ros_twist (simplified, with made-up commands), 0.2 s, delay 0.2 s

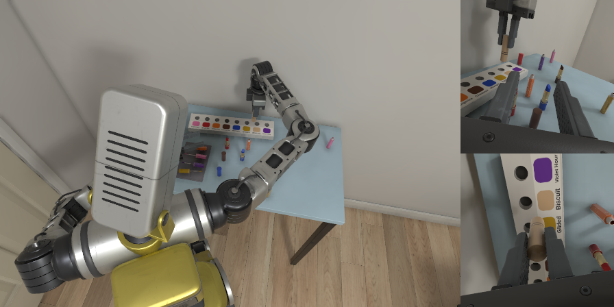R 469 -486 122, 0 1 -100, -94 34 0, 18. L 393 -223 149, -2 -100 0, -100 2 0, 40. Base. Camera -216 -89 999, 50 -22 -84, -35 -94 3

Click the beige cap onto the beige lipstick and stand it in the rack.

right_twist: {linear: {x: 0.005, y: -0.010, z: -0.041}, angular: {x: 0.01, y: -0.01, z: -0.13}}
right_gripper: {position: 0.000}
left_twist: {linear: {x: 0.000, y: 0.000, z: 0.000}, angular: {x: 0.00, y: 0.00, z: 0.00}}
left_gripper: {position: 0.040}
cmd_vel: {linear: {x: 0.000, y: 0.000}, angular: {z: 0.00}}
